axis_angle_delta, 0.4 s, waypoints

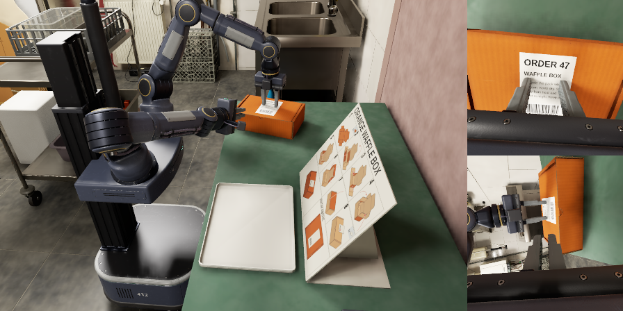R 430 -22 156, 42 85 -31, -9 -30 -95, 8. L 525 184 91, 1 4 -100, 95 -31 0, 40. Base. Camera 546 -1113 744, -11 81 -57, 99 11 -4

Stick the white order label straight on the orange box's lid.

right position: -0.1 -0.2 0.2; rotation: 0.57 -0.01 0.82 0.4; gripper: 0.9
left position: 0.0 -0.1 -0.3; rotation: -0.94 -0.31 0.16 0.1
base: 0.0 0.0 0.0
